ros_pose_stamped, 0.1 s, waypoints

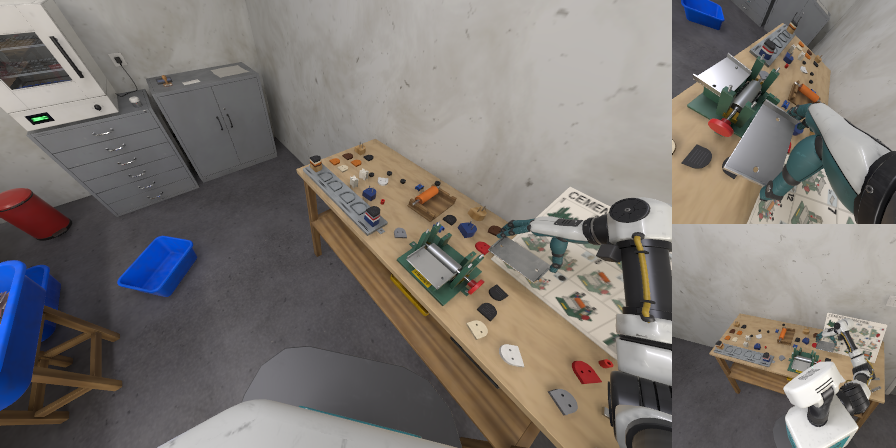R 503 -425 178, -1 0 -100, 70 71 -1, 96, tips 15 -20 119, 22 116 120, 4 114 122, -12 105 122, -28 103 103. Base. Camera 76 9 687, 64 13 -76, 19 -98 -1
pose: {position: {x: 0.5032, y: -0.4246, z: 0.1784}, orientation: {x: -0.378, y: -0.926, z: 0.002, w: 0.003}}
gripper: {position: 0.0960}
thumb: {thumb_x: 0.0152, thumb_y: -0.0201, thumb_z: 0.1192}
index: {index_x: 0.0218, index_y: 0.1157, index_z: 0.1197}
middle: {middle_x: 0.0040, middle_y: 0.1143, middle_z: 0.1216}
ring: {ring_x: -0.0120, ring_y: 0.1047, ring_z: 0.1218}
little: {little_x: -0.0283, little_y: 0.1028, little_z: 0.1027}
base: {forward: 0.0000, left: 0.0000, turn_left: 0.000}

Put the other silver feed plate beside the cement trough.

pose: {position: {x: 0.5573, y: -0.3659, z: 0.1887}, orientation: {x: -0.376, y: -0.927, z: 0.000, w: -0.004}}
thumb: {thumb_x: 0.0133, thumb_y: -0.0076, thumb_z: 0.1223}
index: {index_x: 0.0205, index_y: 0.0971, index_z: 0.1263}
middle: {middle_x: 0.0047, middle_y: 0.1038, middle_z: 0.1237}
ring: {ring_x: -0.0121, ring_y: 0.1046, ring_z: 0.1218}
base: {forward: -0.0008, left: -0.0003, turn_left: -0.001}
